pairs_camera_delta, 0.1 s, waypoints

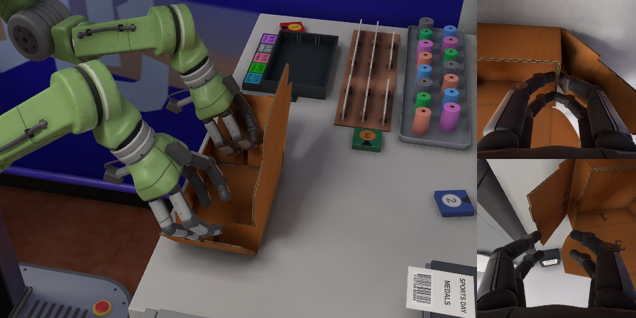R -43 78 961, 58 62 53, 19 -74 65, 44, tips 18 -30 146, 18 30 147, -18 30 147, -18 -30 147. L 12 -28 1215, 49 73 47, 21 -62 75, 0, tips 18 5 145, 18 -7 145, -18 -7 146, -18 2 142. Base. Camera 805, -1 -77 -63

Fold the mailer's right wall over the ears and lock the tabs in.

R: position x=-12 y=+17 z=-29 rotation rx=+7.5 ry=-6.4 rz=+4.6 grip=+2 thumb thumb_x=+0 thumb_y=-1 thumb_z=+0 index index_x=+0 index_y=+2 index_z=+0 middle middle_x=+0 middle_y=+1 middle_z=+0 ring ring_x=+0 ring_y=-2 ring_z=+0 | L: position x=+1 y=+5 z=+5 rotation rx=+0.2 ry=-0.4 rz=+0.3 thumb thumb_x=+1 thumb_y=-28 thumb_z=-19 index index_x=-1 index_y=+39 index_z=-29 middle middle_x=+0 middle_y=+40 middle_z=-31 ring ring_x=+0 ring_y=-34 ring_z=-26 | base forward=-1 left=+0 turn_left=+0.0
